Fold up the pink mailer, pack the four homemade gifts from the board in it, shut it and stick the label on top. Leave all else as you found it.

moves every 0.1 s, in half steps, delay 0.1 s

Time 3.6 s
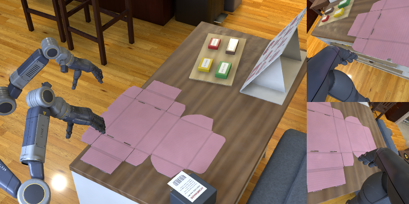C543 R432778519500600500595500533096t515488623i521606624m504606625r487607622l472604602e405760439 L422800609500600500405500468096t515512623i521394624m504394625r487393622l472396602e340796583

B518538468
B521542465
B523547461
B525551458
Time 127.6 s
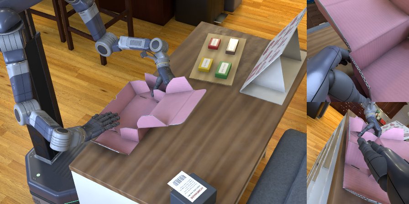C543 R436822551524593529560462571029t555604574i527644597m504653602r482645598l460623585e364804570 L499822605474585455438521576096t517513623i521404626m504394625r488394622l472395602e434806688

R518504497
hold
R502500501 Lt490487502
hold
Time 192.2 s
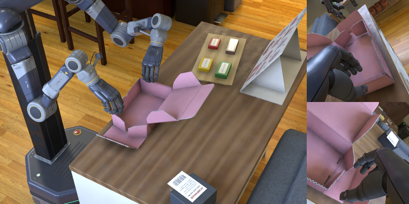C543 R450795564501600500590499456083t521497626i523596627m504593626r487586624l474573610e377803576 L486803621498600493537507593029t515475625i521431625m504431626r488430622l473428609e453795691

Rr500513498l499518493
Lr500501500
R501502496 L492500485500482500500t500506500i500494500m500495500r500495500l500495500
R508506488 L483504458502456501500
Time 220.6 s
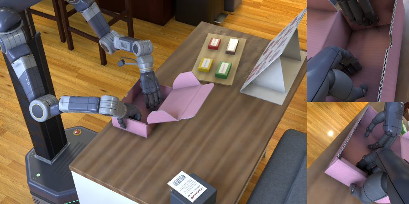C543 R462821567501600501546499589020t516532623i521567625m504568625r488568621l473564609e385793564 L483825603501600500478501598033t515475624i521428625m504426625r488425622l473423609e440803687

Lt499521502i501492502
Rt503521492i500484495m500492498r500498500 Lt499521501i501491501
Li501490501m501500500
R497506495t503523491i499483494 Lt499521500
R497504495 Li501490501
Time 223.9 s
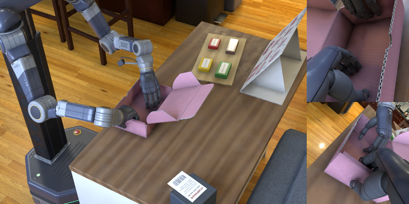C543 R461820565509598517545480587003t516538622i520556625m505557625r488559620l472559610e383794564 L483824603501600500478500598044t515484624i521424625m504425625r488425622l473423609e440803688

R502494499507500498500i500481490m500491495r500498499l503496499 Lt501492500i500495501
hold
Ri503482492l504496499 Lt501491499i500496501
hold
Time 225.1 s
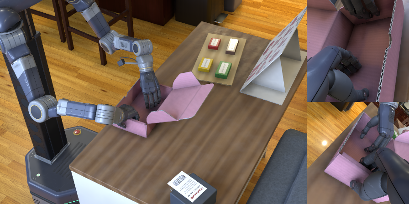C543 R462820565505599510545489588003t517538623i523556625m505557624r488558620l473558609e384793564 L483824603501600500479501598038t515478624i521425625m504425625r488425622l473423609e440803688

R501498502485500508500t503534481i497481490
R501500502486500506500 Lt500497500
R502500501486500506500 Lt500501500m501500500
R501502502488500507500 Lt500503501
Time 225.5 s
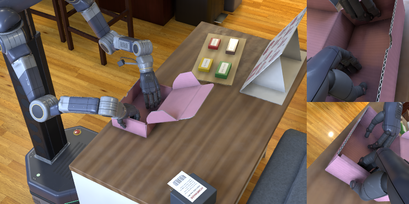C543 R462820566500600499546501589003t517538623i525556624m505556624r488557620l474557609e385792563 L483825603501600498479502598030t516471623i521426625m504426625r488425622l473423609e439804688

R499502502488500507500i495480490m500492495l499499500 Lt499505501
R500502500490500506500 Lt499507501
Lt499509502
R502502499i500482492l500499500 Lt499510502
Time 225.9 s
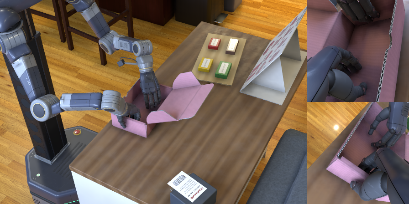C543 R461820566496600493545508589003t516538623i519556624m505556623r488557620l473556609e386792563 L483825603501600498478502598031t516472623i521426625m505426625r488425622l473423609e439804688

Lt499512502i501497501
Lt499513502i501496501
L493518510t498515502
R501502498502500499500 L489492511508498502500t498517502
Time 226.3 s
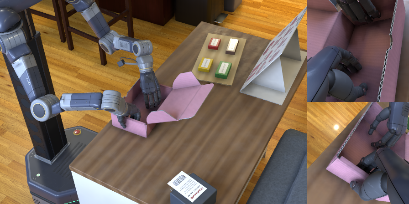C543 R462820566496600493545508589003t516538623i523556624m505556623r488557620l473556609e386791563 L483825603501600499478501598033t516474623i521426625m505426625r488425622l473423609e440804688

R501502498505500497500 L485466502504484501500t499512501
R498500499505500497500 L485442494499468498500t500499500i500501500
R496500501505500497500 L482436491497456497500t501494499i499503499
L480438488497448497500t501493499
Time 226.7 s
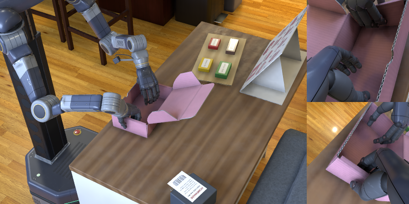C543 R462820565498600497545504589003t516538623i523556624m505556623r488557620l473556609e386792563 L480815602501600500457501590045t515485625i521424626m505426625r488425622l473423609e439804685

R495500503504502499500 L478440488497446497500
R498500501505502497500 L477442487497450497500t500498500
R498500499505500497500 L460448487498462499500
R498500499505500497500 L439452487499476502500
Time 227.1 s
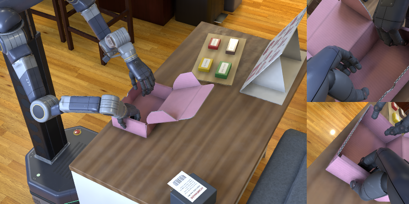C543 R462820565500600499546501589003t517538623i523556624m505556623r488557620l473556609e385792563 L475803600503600498430504571041t515481624i521426625m505426625r488425622l473423609e440802680

R498498501505500497500 L423458487503490503500
R498498501503500497500i497481491r501498499l500498499 L410462487505502505500
L431474493
R499498502501500498500 L471490498
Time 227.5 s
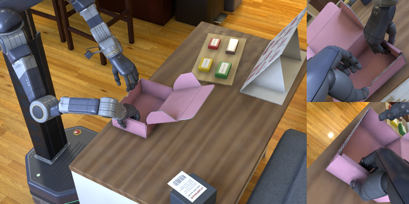C543 R462820565501600503545497589003t517538623i522556624m505557623r488557620l473556609e385793563 L458794596501600499426501567040t515481624i521426625m505426625r488425622l473423609e441798670

L497498503502502501500
hold
hold
hold
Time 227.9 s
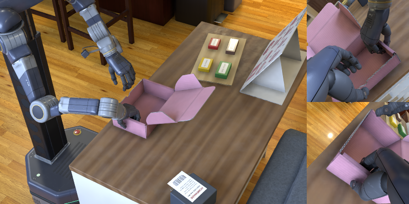C543 R462820565502600503545497589003t517538623i521557624m505556623r489557620l473555609e384793564 L457794596500600500426500567040t515481624i521426625m505426625r488425622l473423609e441798669

hold
R495498505t502533482l501499500
R495496505 L499502504
hold
R499498502500500500500
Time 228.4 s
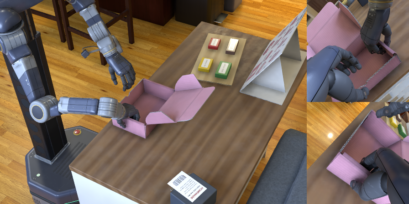C543 R461820566502600503545497589003t516538623i521557624m505556623r489556620l473555609e384793564 L457794597500600500426500568040t515481624i521426625m505426625r488425622l473423609e440798669

L499498502
hold
Lt509495501i501492500m499497501
Lt536477495i502477499m499480503r499491501l499497500
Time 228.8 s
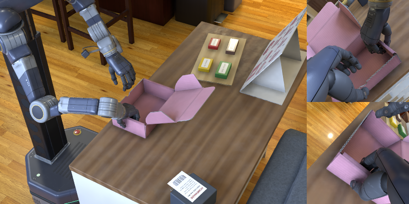C543 R461820566501600503546497589003t516538623i521557624m505556623r489556620l473555609e384793564 L457794597500600500426500568040t515481624i521425625m505425625r488425622l473423609e440798669

Lt551456480i504448486m499456499r498470499l496488498
Lt542440463i504447478m500441487r497452492l491471490
Lt507437455i504459475m501445476r496448481l490463481
Lt487455466m501471483r497465481l492469480
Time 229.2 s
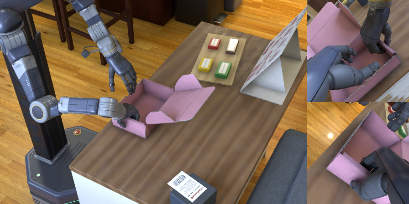C543 R461820566502600503545497589003t516538623i521557624m505556623r489556620l473555609e384793564 L457794597500600500426500568044t572430599i525370610m504372621r485385619l466402604e440798669

Lt491481485i501494494m501488490r499487491l497490493
Lt496496498i500513510m500499500r500496496l499497497
Lt500508509i497558520m500532517r501516510l500505505
Lt494519518i495592493m500588509r504568513l504534514
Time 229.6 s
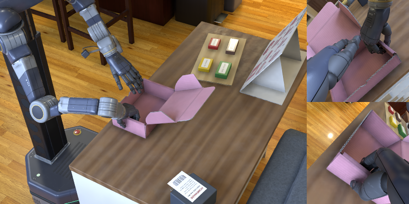C543 R461820566502600503545497589003t516538623i521557624m505556623r489556620l473555609e384793564 L457794597500600500426500568024t561400577i526368607m504352608r483362605l461383591e440798669

Lt483529522i495579454m501603465r507598479l513573498
Lt477527516m501568441r506577445l515573465
Lt483517508m501522454l505543451
Lt490507503l505510468
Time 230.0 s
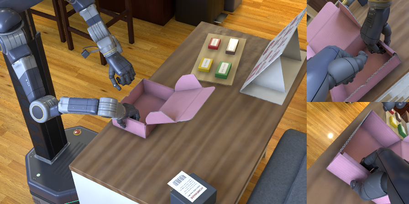C543 R461820566502600503545497589003t516538623i521557624m505556623r489556620l473555609e384793564 L457794597500600500426500568000t540429600i521458571m505460575r490463576l473462577e440798669

Lt498504502i500500495m500500493r500500493l504499491
Rt500531484i499482492m500492497 L498500499t499502501r500499495l501499496
Rt499525489i499485494m500494498r500499500 L476518475501500502500
Rt498520492i498488495m500495498r499500500 L448538442505500505500t499501499
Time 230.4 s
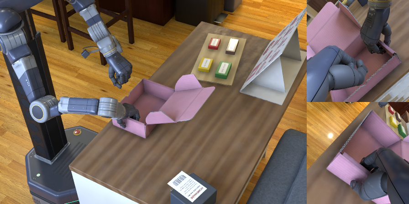C543 R461820566502600503545497589003t516538623i522557625m504556623r489556620l473555609e384793564 L457794596500600500426500568000t535434602i521458565m505460565r490463561l478464557e440798669

Rt497517493i497489495m500496498r500501500 L437548428507500506500i500500499e488486461
Rt497515494i499491497 L443550428505500505500
Rt498513495i500492497r500501501 L465552440503494505500
Rt499512495i500493497m501496498r499502501l501500500 L486550454503488505500
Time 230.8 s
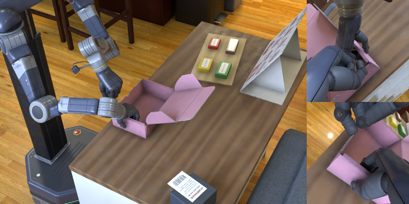C543 R461820565502600503545497589004t515538623i520557625m504557624r489557620l473555609e384793564 L444806580495600505426493567000t535435602i521458564m505460564r490462559l478463555e436795660

Ri500493497r499501501 L497538474
Rt499512496i500493498m501497499 L500522492
Rm500496499 L499516502498498499500
Rr500499500 L499516504
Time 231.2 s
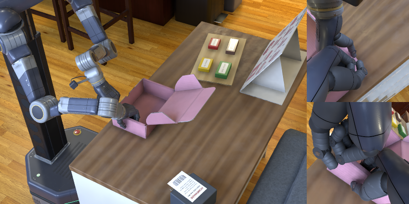C543 R461820565502600503546497589005t515537623i520557625m505557624r488559621l473556609e384793564 L443813575493600506423491563000t535435602i521458564m505460564r490462559l478463555e435795659

L499516504
Ri500492498m500495498l499500500 L499516504
Rr500499500 L499524504
Ri500491497 L498530506
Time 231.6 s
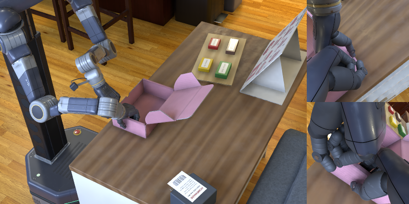C543 R461820566502600503546497589005t515537623i521557625m504557624r488558621l473556609e384793564 L443815575494600505422493563000t535435602i521458564m505460563r490462559l478463555e434796659

Rt499514496m500494498 L496530507
Ri499491497r500499500
hold
hold
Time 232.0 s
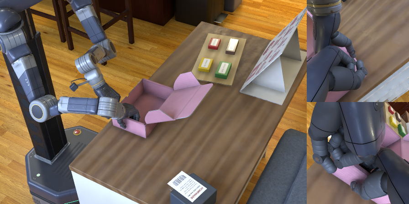C543 R461820566502600503546497589005t515537624i520557626m504556625r488557621l473556609e384793564 L444815574496600503422495563000t535435602i521458564m505461562r490462559l478463555e434796660

L494506513505502505500m500498503
Rt501523490i500487495m501492496r500498499l500499500 L493482517505504505500
Rt502529486i500483493m501490495r500497499 L495460517501506502500m500498502
Rt502530485m501490494 L498446522498506499500m500500501
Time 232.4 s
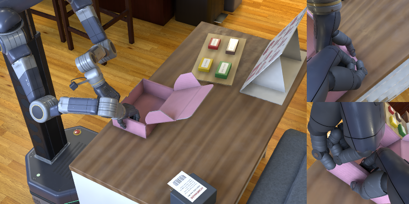C543 R461820565501600503545497589004t515538624i520557626m504557625r487557621l472556609e384793564 L443813576494600505424492564000t535435602i521458564m505459565r490462559l478463555e435796660

R502498501t502530485i499481492m500489494l501498499 L513450549497506497500m500501499
R507498498 L532456579495508495500
R514498496 L540462594495510495500
R519498493 L540464594495510495500
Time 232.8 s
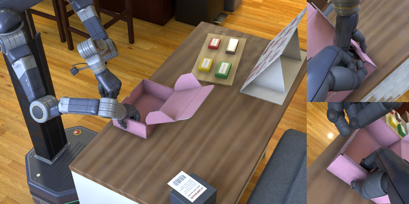C543 R462820565502600503545496589003t515538624i521557626m504556625r487556621l473555609e385792563 L446803586497600503427496568000t535435602i521458564m505460564r490462559l478463555e437798665

R520498489m501488494l499500500 L544466589493512494500e509518558
R520498489 L549468586495516495500
R522498489 L555470586495520496500
R522498488 L560472581495524496500
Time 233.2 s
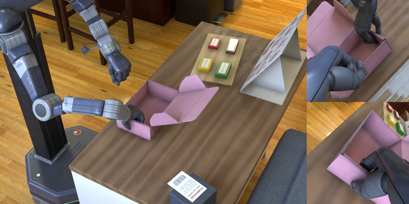C543 R467820562501600503545496589003t515538624i521557626m504556625r487556621l472555609e390788561 L458795608502600497435503576000t535435602i521458564m505460564r490462559l478463555e437804681

R520498489 L568476577495528496500
R520498489 L573480574495530496500
R520498489 L575480573495532496500
R517500490 L575480573495532496500
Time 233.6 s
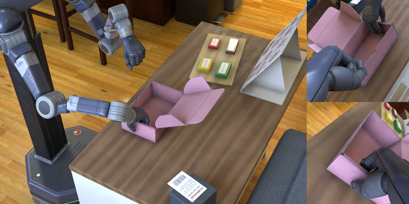C543 R472820559501600503545497589003t515538624i521557626m504556625r487556621l472556609e395783560 L474790625504600492453509588000t535435602i521458564m505460564r490462559l478463555e440804690

R515500492 L575480573495532496500
R510498494 L569482567495532496500
L541488540496520499500
L511496513498506499500
